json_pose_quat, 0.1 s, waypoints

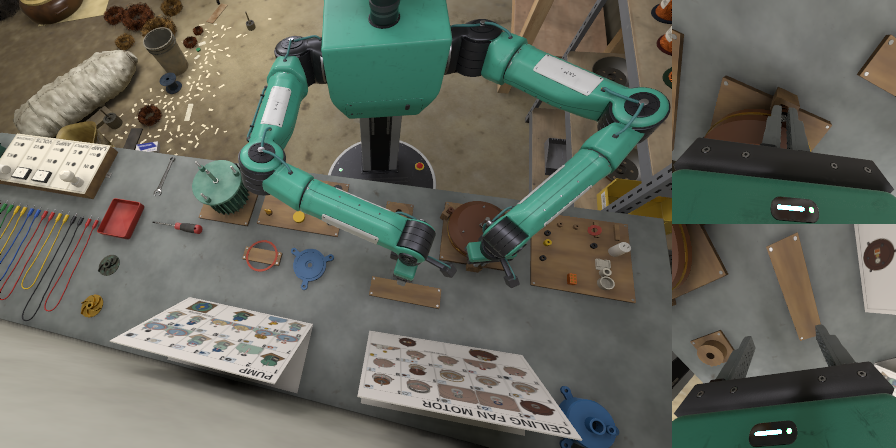R 632 46 934, 0 0 -100, 93 -36 0, 80. L 599 260 853, 0 0 -100, 8 -100 0, 8. Base. Camera 864 -38 1810, -38 -11 -92, -2 99 -12
{"right": {"position": [0.632, 0.046, 0.934], "rotation": [0.001, -0.825, -0.565, -0.001], "gripper": 0.080}, "left": {"position": [0.599, 0.260, 0.853], "rotation": [0.002, -0.999, -0.038, -0.002], "gripper": 0.008}, "base": [0.000, 0.000, 0.000]}

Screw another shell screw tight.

{"right": {"position": [0.632, 0.047, 0.935]}, "left": {"position": [0.599, 0.258, 0.854], "rotation": [-0.001, -0.995, 0.096, -0.001], "gripper": 0.005}}
